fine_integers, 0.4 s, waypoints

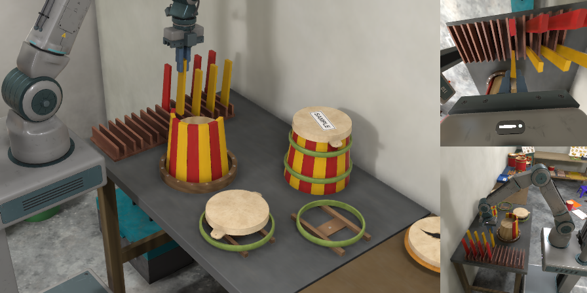R 546 54 215, -10 -5 -99, 99 -5 -10, 10. Camera -479 -1368 1071, 53 65 -54, 78 -63 1
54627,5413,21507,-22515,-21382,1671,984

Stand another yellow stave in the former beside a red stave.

48500,1432,23510,-26586,-15491,1502,0
